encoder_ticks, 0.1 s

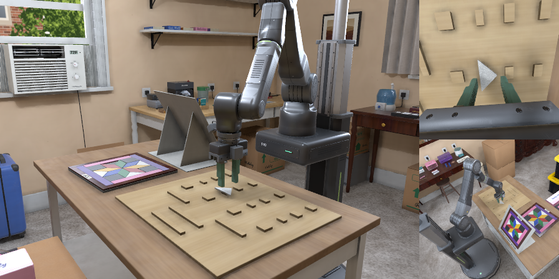R joints -24 52 91 0 38 113, 532 136 50, -1 0 -100, -100 -2 1, 43. Torso joints 534. Base. Camera 1174 888 428, -59 -77 -25, -80 60 0
1780,2636,3079,2049,2480,3329,43,534,0,0,2048

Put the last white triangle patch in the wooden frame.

1781,2636,3079,2051,2480,3326,43,534,0,0,2048
